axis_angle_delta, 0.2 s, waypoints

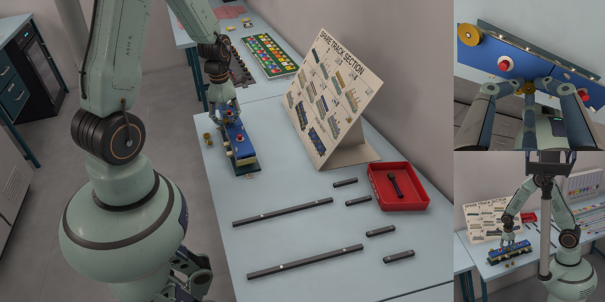R 278 258 88, 0 0 -100, -11 -99 0, 18, tips 0 -18 147, 14 9 146, -15 9 146. Base. Camera 179 -619 677, 7 77 -63, 97 -20 -13

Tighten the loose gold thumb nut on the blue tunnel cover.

position: 0.0 0.0 0.0; rotation: -0.01 -0.01 -1.00 21.3; gripper: 0.4; thumb: 0.0 1.7 -0.8; index: -1.9 -1.1 -1.2; middle: 1.7 -1.4 -1.2
base: 0.0 0.0 0.0
